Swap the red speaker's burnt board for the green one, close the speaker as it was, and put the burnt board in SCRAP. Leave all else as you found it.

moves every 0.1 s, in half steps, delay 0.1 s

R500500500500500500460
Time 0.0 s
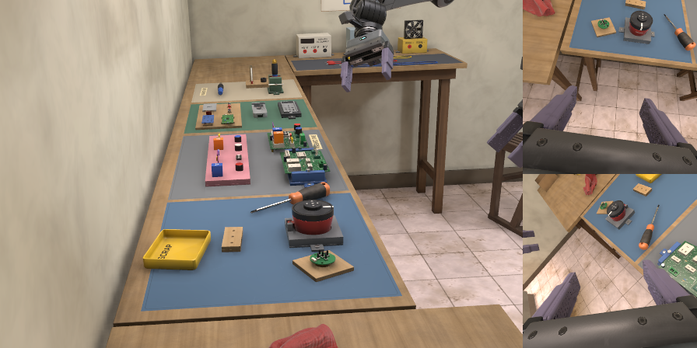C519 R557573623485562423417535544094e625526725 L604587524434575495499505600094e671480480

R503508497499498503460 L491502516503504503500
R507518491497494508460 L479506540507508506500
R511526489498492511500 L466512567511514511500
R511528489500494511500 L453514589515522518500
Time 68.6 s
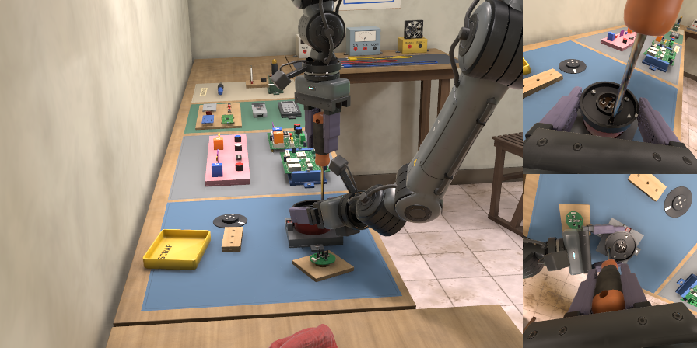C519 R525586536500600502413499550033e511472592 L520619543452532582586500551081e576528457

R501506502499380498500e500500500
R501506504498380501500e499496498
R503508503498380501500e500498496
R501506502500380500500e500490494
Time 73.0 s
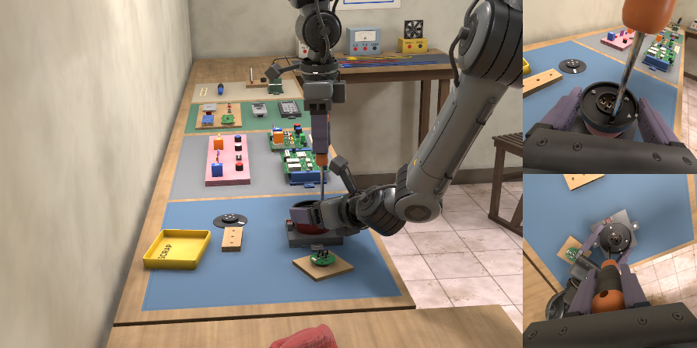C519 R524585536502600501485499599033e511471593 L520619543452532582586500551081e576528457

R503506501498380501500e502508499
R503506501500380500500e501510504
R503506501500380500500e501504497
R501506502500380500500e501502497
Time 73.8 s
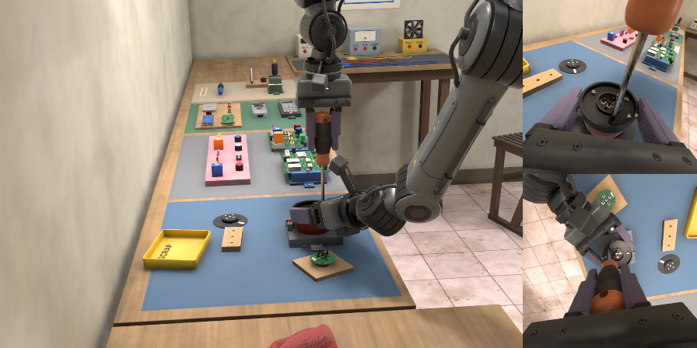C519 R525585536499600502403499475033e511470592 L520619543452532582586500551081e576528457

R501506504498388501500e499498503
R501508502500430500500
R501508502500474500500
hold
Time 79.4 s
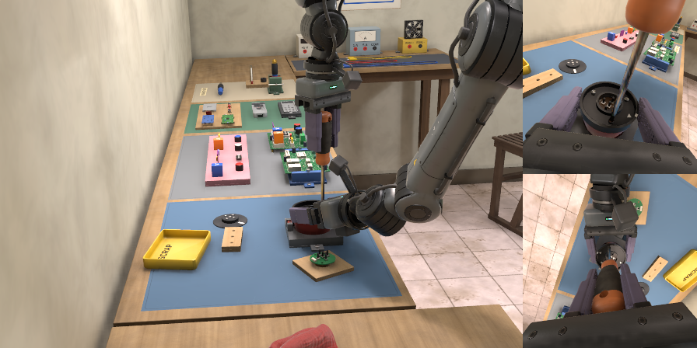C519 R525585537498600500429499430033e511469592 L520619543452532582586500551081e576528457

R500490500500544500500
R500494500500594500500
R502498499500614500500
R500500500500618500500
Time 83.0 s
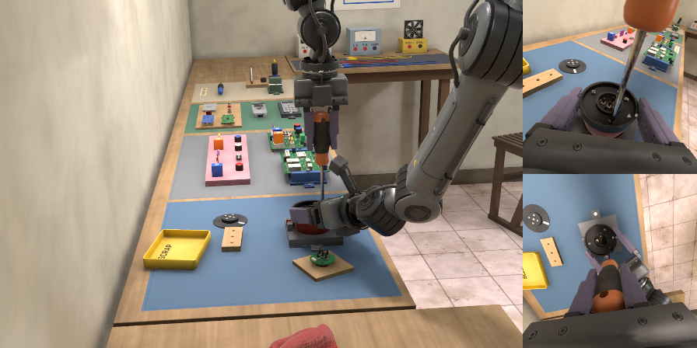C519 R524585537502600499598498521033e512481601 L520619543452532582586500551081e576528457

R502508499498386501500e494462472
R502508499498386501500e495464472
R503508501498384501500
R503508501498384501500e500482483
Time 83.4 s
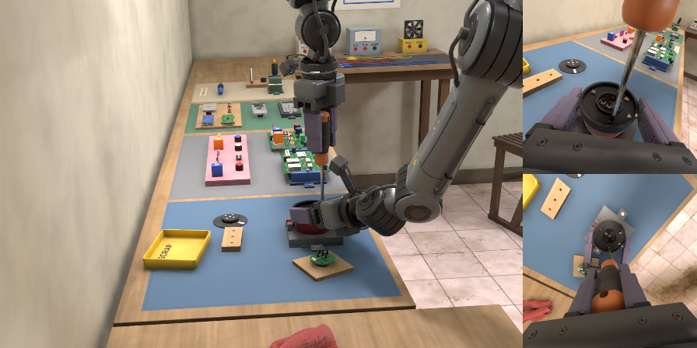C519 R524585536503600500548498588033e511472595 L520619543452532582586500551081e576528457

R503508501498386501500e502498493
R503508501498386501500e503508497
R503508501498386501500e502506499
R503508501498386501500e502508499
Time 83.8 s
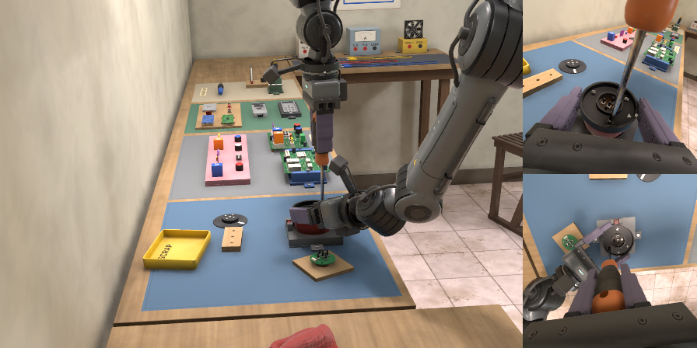C519 R524585536501600502465499594033e511472593 L520619543452532582586500551081e576528457

R503508501500386500500e502508499
R503508501500386500500e501510504
R501508502499384498500e500500500
R501508502499384498500e501504502
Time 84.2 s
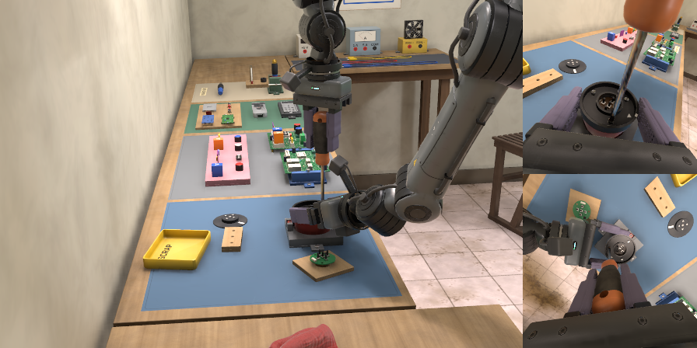C519 R524585536500600502406499535033e511472593 L520619543452532582586500551081e576528457

R503508501498386501500e501506502
R503508503498386501500e499498503
R501506502499392498500e500502504
R501496502500432500500
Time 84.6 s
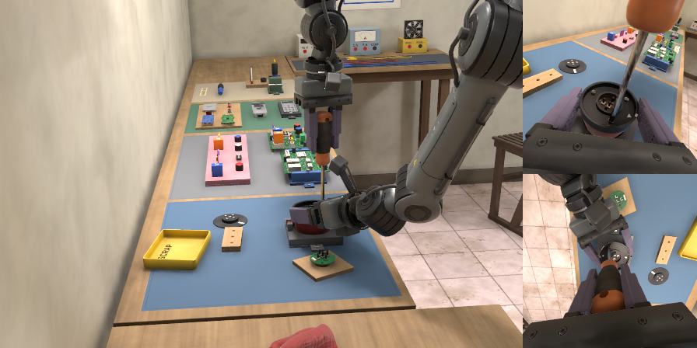C519 R525585537499600501414499448033e511471593 L520619543452532582586500551081e576528457

R501488502500484500500
R501484502500544500500
R499486503500590500500
R500492504500608500500
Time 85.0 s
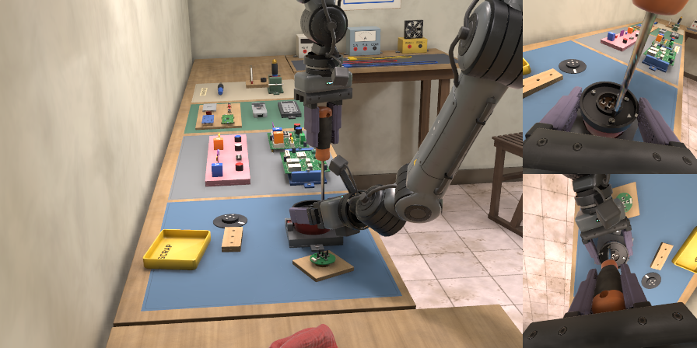C519 R525583537499600501403499477033e511473596 L520619543452532582586500551081e576528457

R498498505500612500500
R501500508500612500500e504528520
R500502511500612500500e504526522
R500500511500614500500
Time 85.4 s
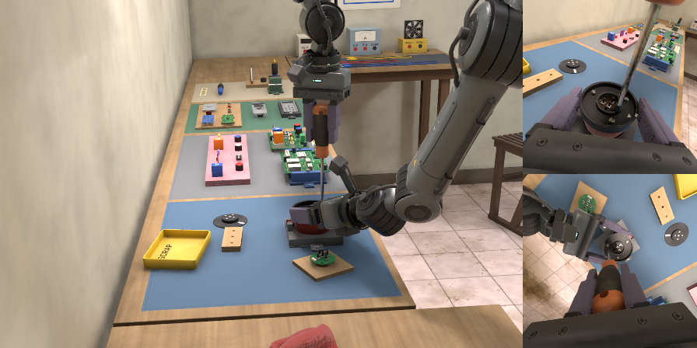C519 R525582539500600501418499558033e512480602 L520619543452532582586500551081e576528457

R499500513502614499500
R499502513502612499500e502516523
R500502515500612500500e500508522
R500500515500612500500e498500522
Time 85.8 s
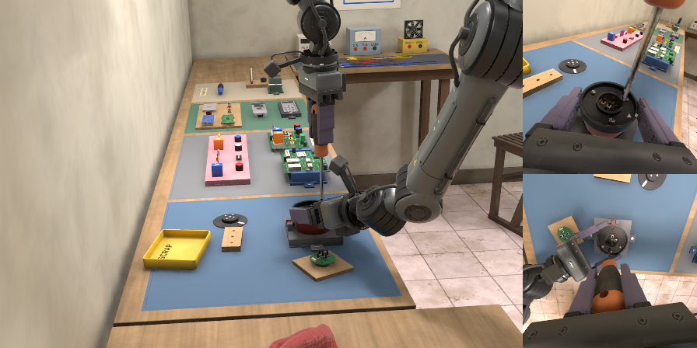C519 R524583542502600501490499600033e512484607 L520619543452532582586500551081e576528457

R500500515500614500500e501504523
R498500516500614500500e504512526
R500500515500612500500e501506523
R500500515502612499500e502508523
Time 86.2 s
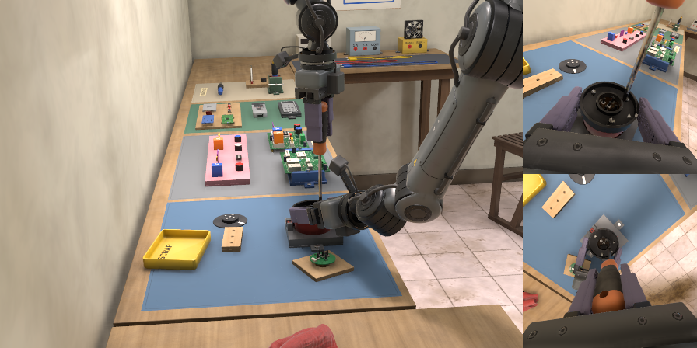C519 R524583545502600499576499565033e512486613 L520619543452532582586500551081e576528457

R499500513500614500500e501502519
R501502513500614500500e504506520
R498500511500612500500e502504516
R501502508499614498500e503504512
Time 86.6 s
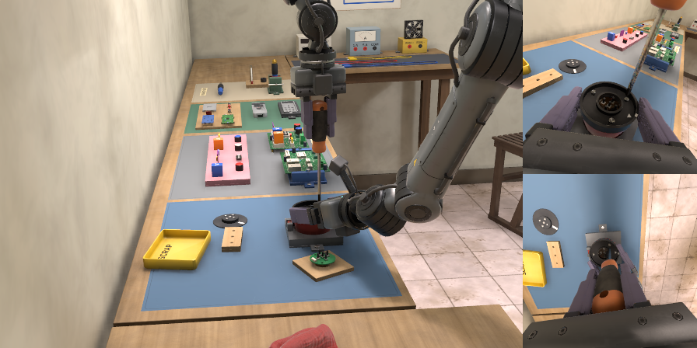C519 R524583548501600498600499496033e513487617 L520619543452532582586500551081e576528457

R500504506500614500500e504508509
R501504502502612499500e503506501
R500502500499606498500
R500500500500566500500
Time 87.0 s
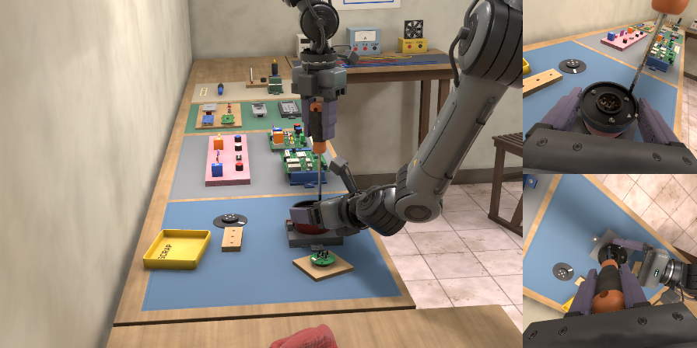C519 R524583548500600498564499423033e514489618 L520619543452532582586500551081e576528457

hold
hold
R498500501500500500500
hold
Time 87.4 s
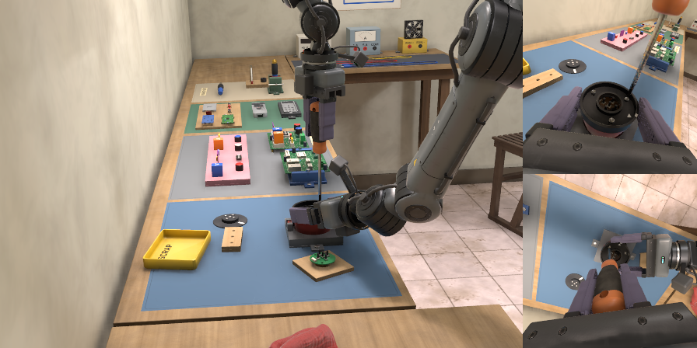C519 R524584549499600498555499417033e515490618 L520619543452532582586500551081e576528457

hold
hold
R500498500
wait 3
R500514500e499500498
R500524500500492500500
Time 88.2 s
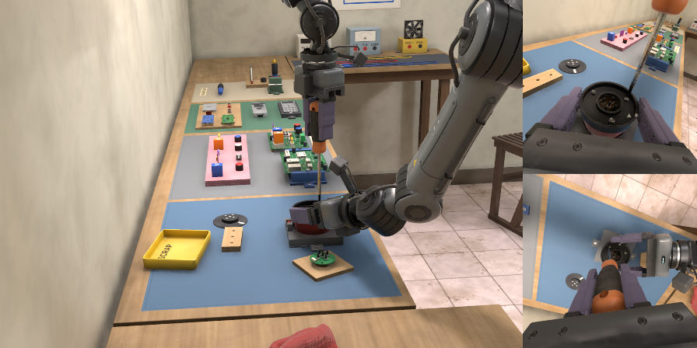C519 R524584549499600498555499417033e514490618 L520619543452532582586500551081e576528457

R502518499500450500500
R501508502500406500500
R501508502498386501500e487470488
R503510501498382501500e485464482
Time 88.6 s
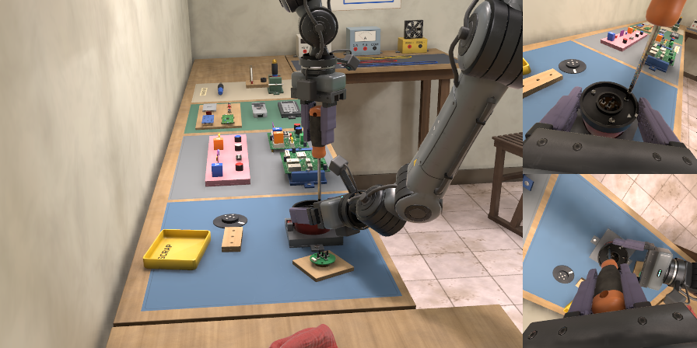C519 R524586549501600498592498461033e513486616 L520619543452532582586500551081e576528457

R502510499500382500500e487466477
R502506499501380502500e489466472
R503506501498380501500
R503506501498380501500e491464471
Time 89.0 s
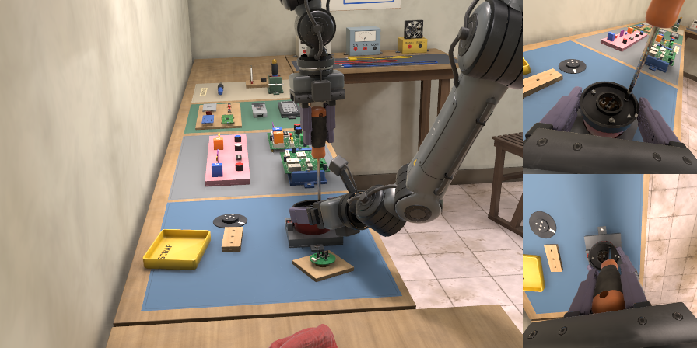C519 R524586548502600499593499538033e510478611 L520619543452532582586499551081e576528457

R503506501500380500500
R503506501501382502500
R503506501498382501500e499482475
R503506501500380500500e501496487
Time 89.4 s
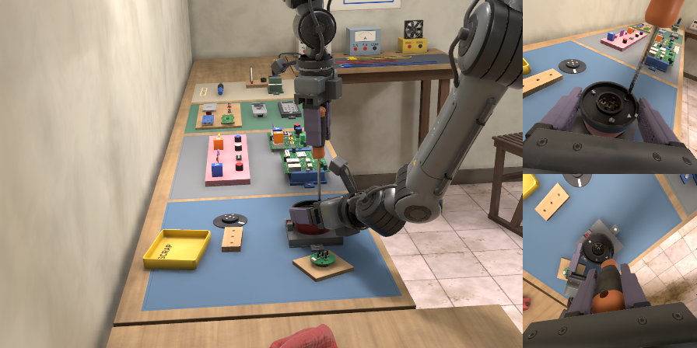C519 R524586548503600500529499596033e509470605 L520619543452532582586499551081e576528457

R503506501500380500500e502500489
R503506501498380501500e502502493
R503506501500380500500e501506497
R503506501500382500500
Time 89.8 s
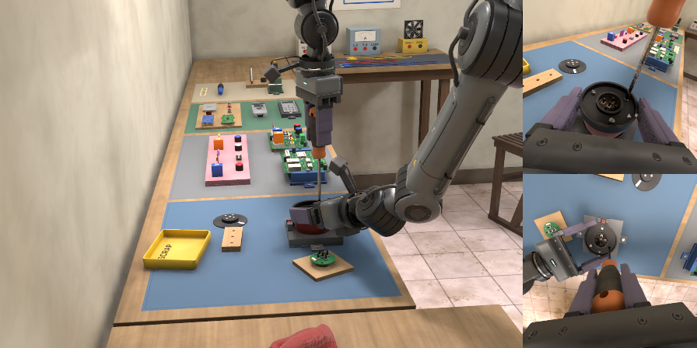C519 R524586548501600502434499575033e509470603 L520619543452532582586499551081e576528457

R501506502500382500500e500500496
R501506502500380500500
R501506504500380500500e499494498
R501506502500380500500
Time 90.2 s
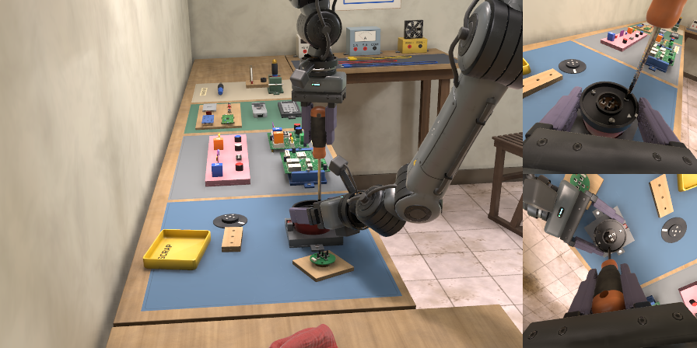C519 R524586548499600502400499496033e509468601 L520619543452532582586499551081e576528457

R501506502500382500500e499486492
R501506502500390500500e500492494
R503506501500430500500
R501506502500474500500
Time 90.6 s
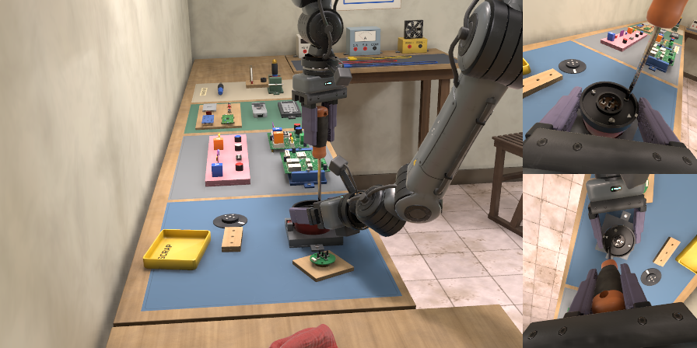C519 R524586549498600500426499432033e509465599 L520619543452532582586499551081e576528457

hold
hold
R503498501
R503492501500508500500e498510518
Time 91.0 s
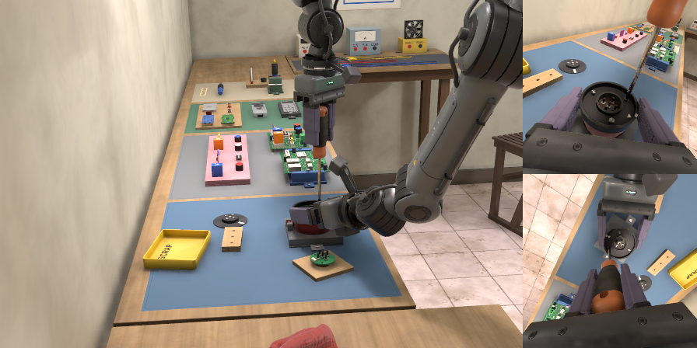C519 R524586549498600500430499429033e509465599 L520619543452532582586499551081e576528457

R500490500500550500500e500532532
R500494500500594500500
R500498500502614499500
R499500498500618500500
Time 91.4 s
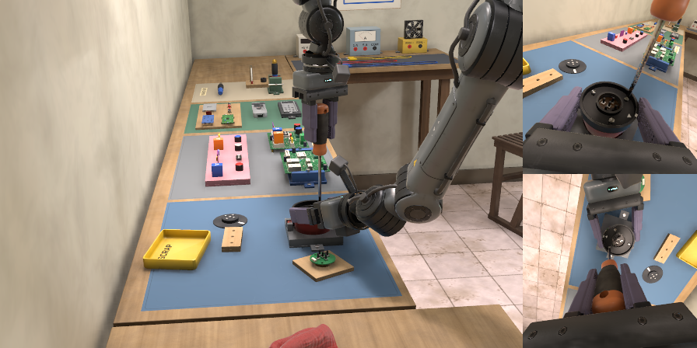C519 R524584549499600501405499469033e509472606 L520619543452532582586499551081e576528457

R499500498500618500500
R500500500500618500500
R500500500500618500500e507524517
R500500500500618500500
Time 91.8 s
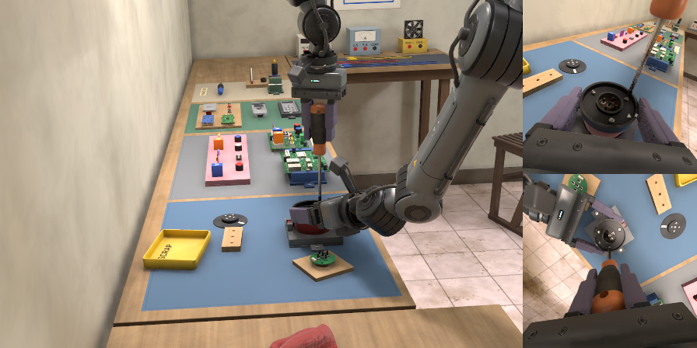C519 R524584549501600502416500555033e511480611 L520619543452532582586499551081e576528457

R497500499500618500500
R500500500500618500500
R499500498500618500500e510528515
R500500500502618499500e506516510
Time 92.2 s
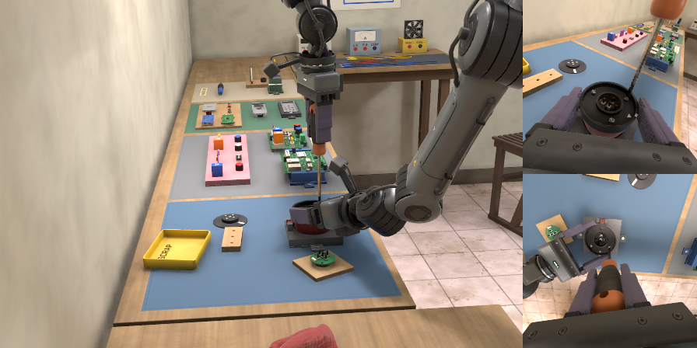C519 R524584549502600500502500600033e513487615 L520619543452532582586499551081e576528457

R498500501502616499500e502504506
R500500500500618500500e501502508
R500500500500618500500e503506507
R500500500500618500500e504506509
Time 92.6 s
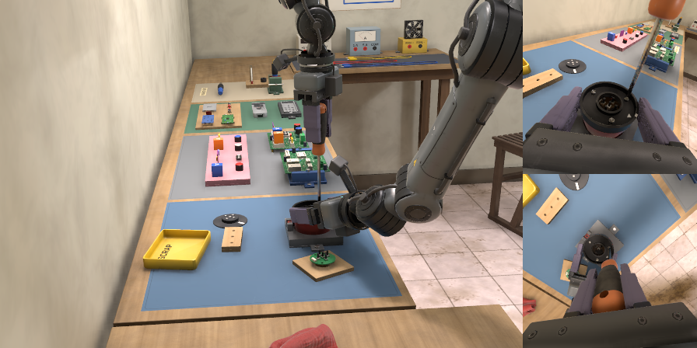C519 R524584549502600499572499570033e513488617 L520619543452532582586499551081e576528457

R500500500500618500500e503504507
R500500500500618500500e500502506
R500498500500618500500
R501498502500618500500e504508505
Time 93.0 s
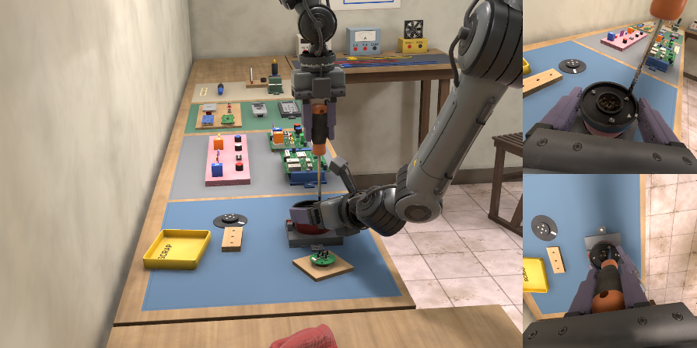C519 R524584549501600498599499488033e514490618 L520619543452532582586499551081e576528457

R503500501499618498500e503506503
R499502498499610498500
R500510500500570500500
R501516502500516500500
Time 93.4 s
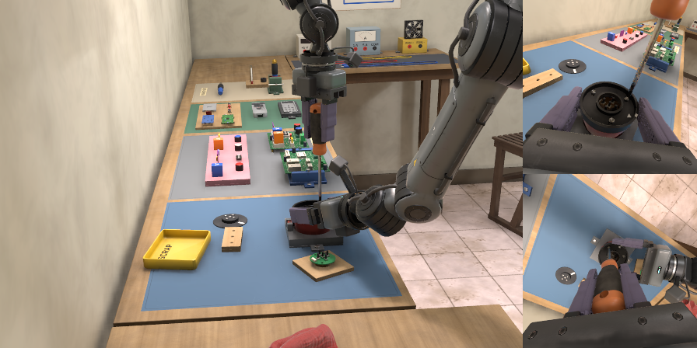C519 R524585549500600498559498419033e516493619 L520619543452532582586499551081e576528457

R498512501500454500500
R500508500500406500500e487474490
R500506500500384500500e482464488
R502506499500380500500
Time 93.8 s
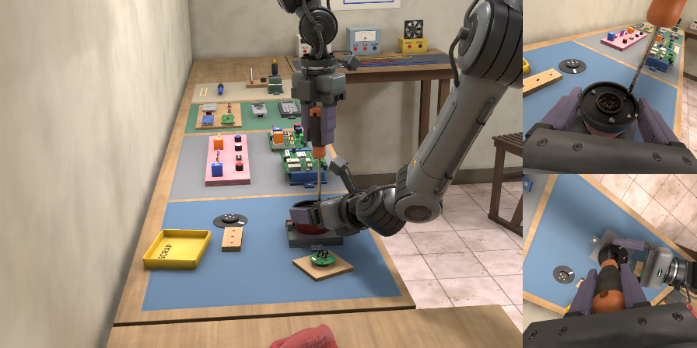C519 R524586549500600497587498451033e514489617 L520619543452532582586499551081e576528457

R502506499501380502500
R503506501498380501500
R503506501498378501500
R502506499500380500500
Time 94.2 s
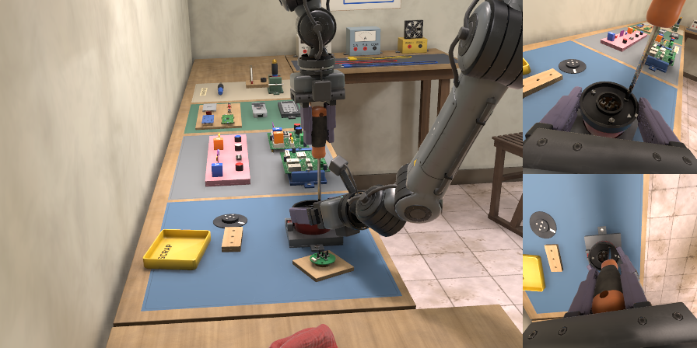C519 R524586549502600498593499537033e511482614 L520619543452532582586499551081e576528457

R502506499500380500500
R503506501498380501500
R503506501498380501500e492462469
R503506501500378500500
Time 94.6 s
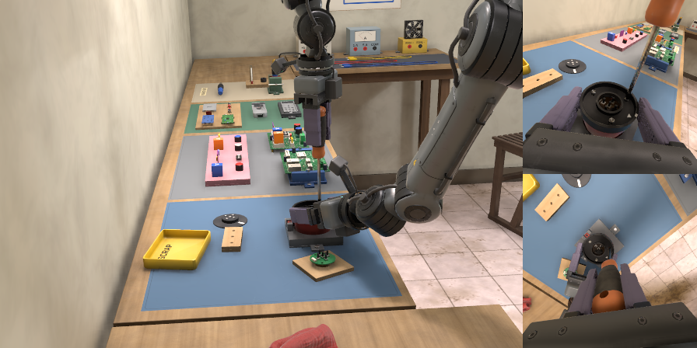C519 R524586549503600500530499595033e509474607 L520619543452532582586499551081e576528457

R503506501500378500500
R503506501498380501500e499484481
R503506501498380501500e502502493
R503506501500380500500e502510499
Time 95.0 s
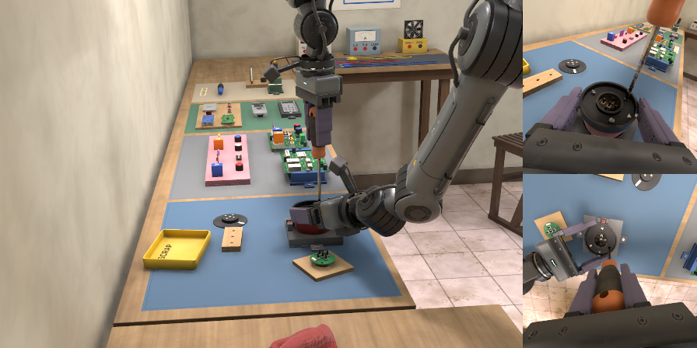C519 R524586548502600502444500583033e509470603 L520619543452532582586499551081e576528457

R503506501500380500500
R503506501498380501500e499486487
R503506501498380501500e500492494
R501506502500380500500e500492494
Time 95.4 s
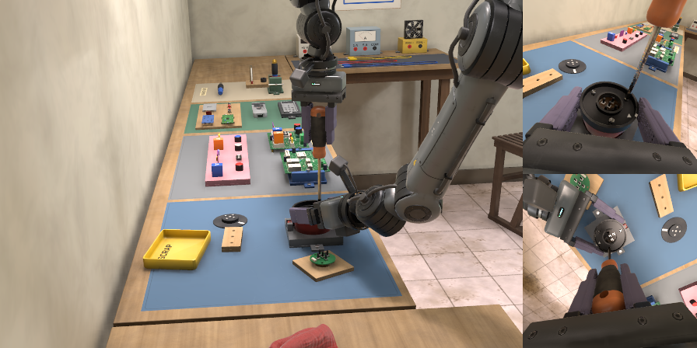C519 R524586549499600502400499497033e509467601 L520619543452532582586499551081e576528457

R501506502500378500500
R501506502500386500500e500490494
R501498502500430500500e499504509
R501490502500482500500e499518524
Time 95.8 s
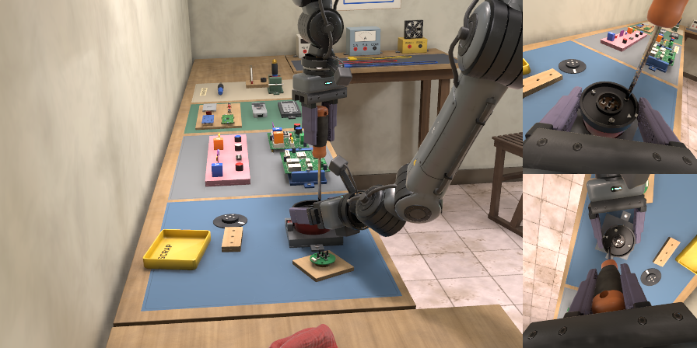C519 R524586549498600500426499432033e509465600 L520619543452532582586499551081e576528457

R502490499500544500500e501532530
R500494500500592500500
R500498500500612500500
R499500498500618500500
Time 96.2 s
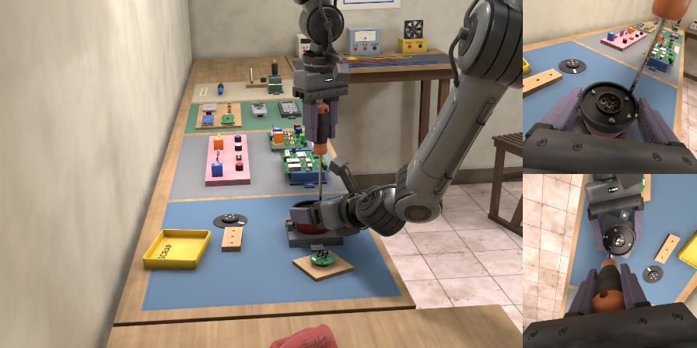C519 R524584549498600501405499468033e509473607 L520619543452532582586499551081e576528457

R499500498500620500500
R500500500502618499500
R500500500502618499500e505520513
R500500500500618500500
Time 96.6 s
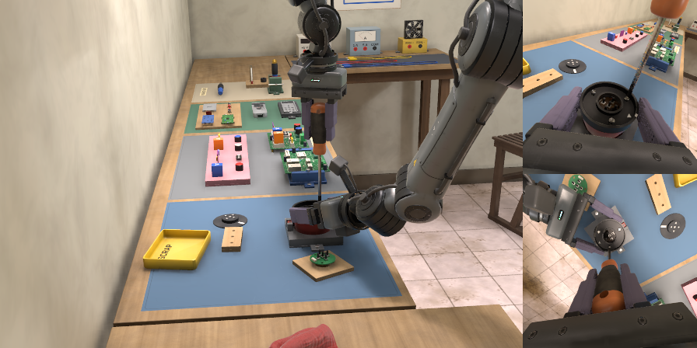C519 R524584549501600502416499555033e511480610 L520619543452532582586499551081e576528457

R499500498500618500500
R500502500500618500500
R500500500500618500500e511528517
R500500500500616500500e503506512
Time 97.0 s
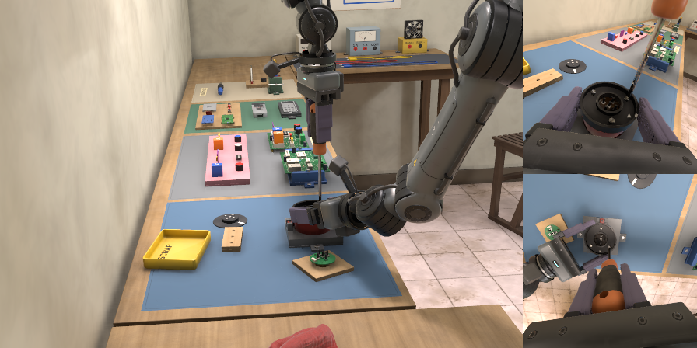C519 R524584548502600501491499600033e513487615 L520619543452532582586499551081e576528457

R498500501500616500500e503506507
R498500501502618499500e500502506
R500500500502618499500
R500498500500618500500e506512510
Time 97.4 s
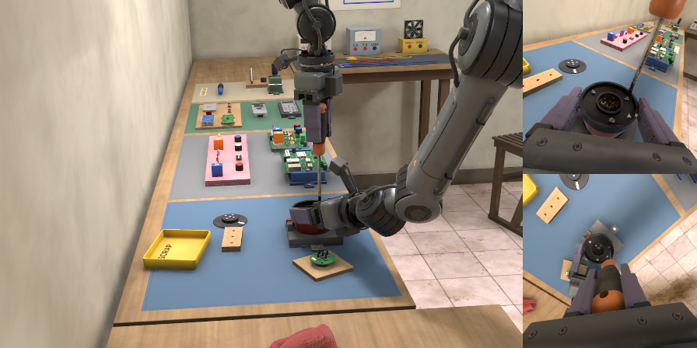C519 R524584548502600499579499562033e514489617 L520619543452532582586499551081e576528457

R501500502500618500500e500498506
R498500501500618500500e500500504
R499500498500618500500e506514509
R503500501500618500500e504508505
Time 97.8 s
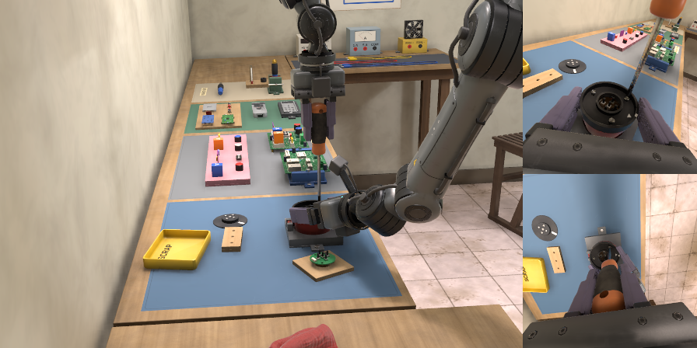C519 R524584549501600498599499488033e514490618 L520619543452532582586499551081e576528457

R502498499500618500500
R500498500500610500500e509518505
R501500502499570498500
R500500500
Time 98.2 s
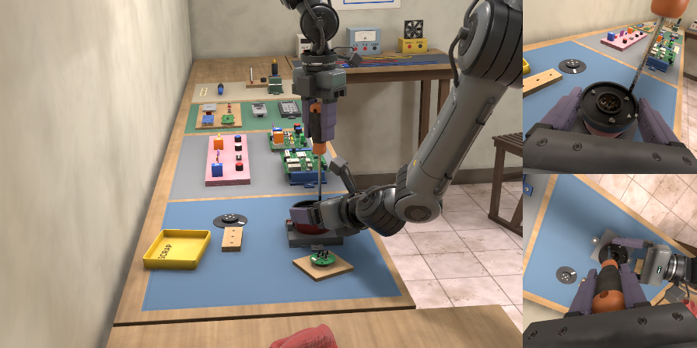C519 R524584549499600498559499419033e516493619 L520619543452532582586499551081e576528457

R500500500500504500500
hold
R500500500
hold
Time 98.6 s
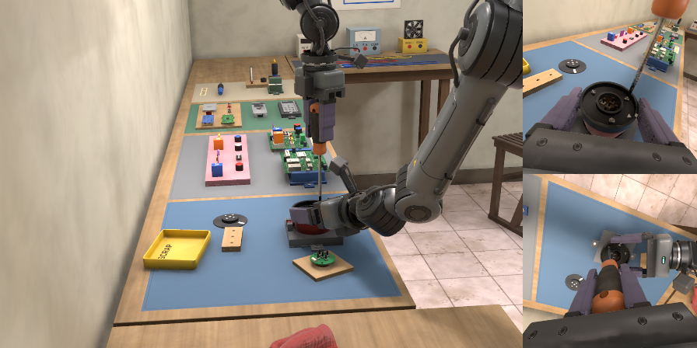C519 R524584549499600498555498417033e516493619 L520619543452532582586499551081e576528457

R498508501
R498516501500492500500
R500514500500450500500
R500506500501406502500
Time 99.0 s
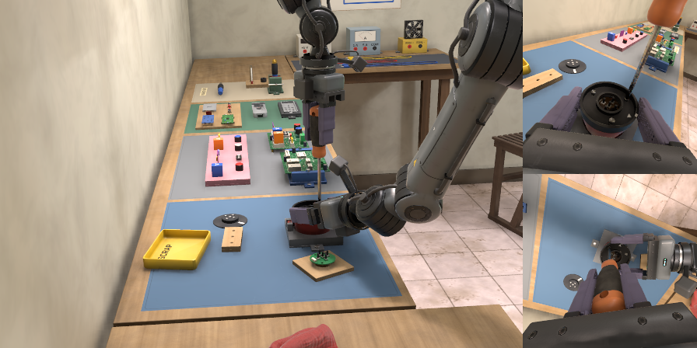C519 R524586549500600498568498426033e516493619 L520619543452532582586499551081e576528457

R502506499501386502500e484468487
R500506500500382500500
R500506500500380500500
R502506499498380501500e485462478
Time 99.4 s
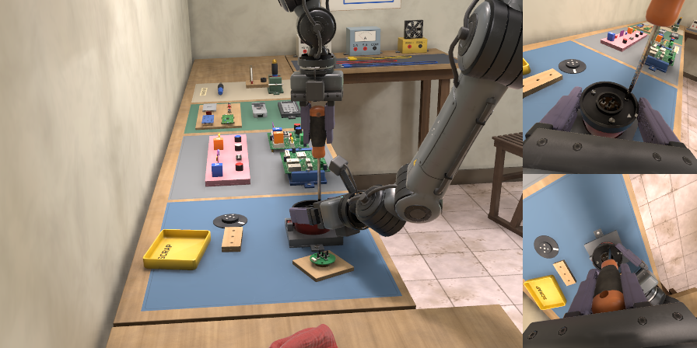C519 R524586549502600498600498504033e512486616 L520619543452532582586499551081e576528457

R502506499499380503500
R502506499499380503500
R503506501498380501500
R502506499500382500500e491462467
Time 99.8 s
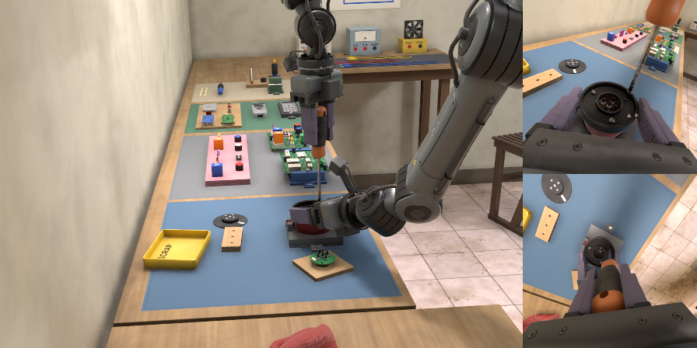C519 R524586549503600499559499581033e510477610 L520619543452531582586499551081e576528457

R502506499500382500500
R503506501498380501500
R503506503498380501500e498480479
R503506501499380503500e501496487
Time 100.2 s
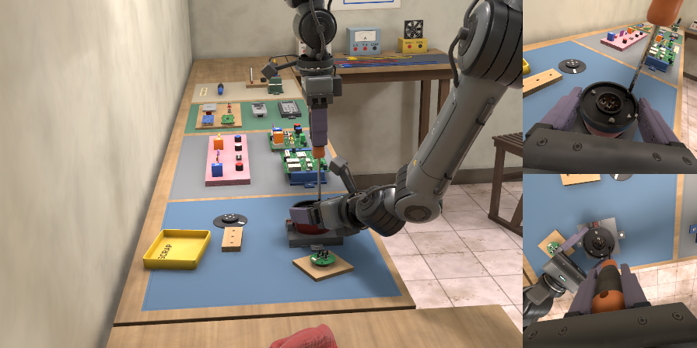C519 R524586548502600501474500597033e509470604 L520619543452531582586499551081e576528457

R503506501500380500500e502502489
R501506502500380500500e502504493
R501506502500380500500e501506497
R503506501500380500500
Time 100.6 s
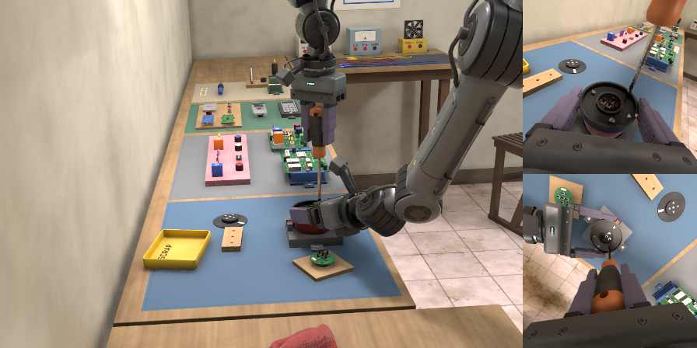C519 R524586548500600502408499540033e509470603 L520619543452531582586499551081e576528457

R501506502500380500500e499486487
R501506502500380500500e500492494
R501506502500382500500
R501506502500390500500e500490494
